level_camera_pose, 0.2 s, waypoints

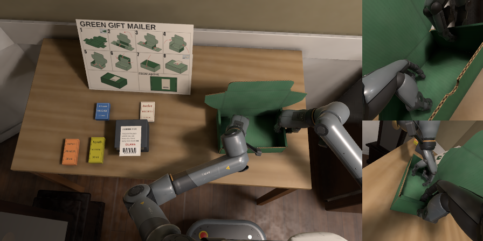R 362 1154 386, -2 100 0, -95 -2 30, 0, tips 16 35 123, 24 57 122, 6 45 63, -14 43 56. L 205 1195 390, 1 100 1, -31 1 -95, 36, tips 15 -9 123, 27 -80 124, 6 -44 73, -13 -40 65. Base. Camera 1213, -1 94 35, 100 2 0
R591789346498600500405498530000t500500500i500500500m500500500r500500500 L551799348501600501469501405036t500500500i500500500m500500500r500500500 B500500500

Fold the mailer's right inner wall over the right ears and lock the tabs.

R590790347498600500405498530000t502509497i500496499r500499500 L550802347501600502469502405035t501498501i500499500r500500499
